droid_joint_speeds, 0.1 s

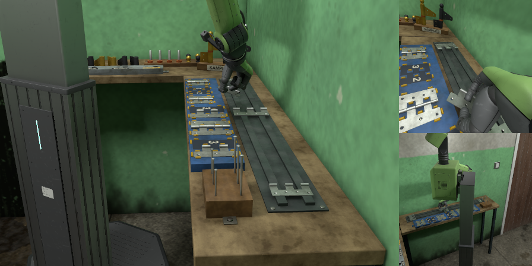R joints -58 58 89 10 78, 177 -430 56, 2 32 -95, 98 -20 -5, 7, tips 18 31 107, 18 61 109, 6 44 64, -10 42 58. Torso joints 920. Base. Camera -914 -932 406, 81 45 -37, 48 -88 0

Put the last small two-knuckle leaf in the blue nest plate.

[0.05, -0.17, -0.34, 0.82, -0.70, 1.00, 0.000, 0.000, 0.000, 0.000, 0.000, 0.000, 0.000, 0.000, 0.000, 0.000, 0.000, 0.000, 0.000, 0.000, 0.000, 0.00]
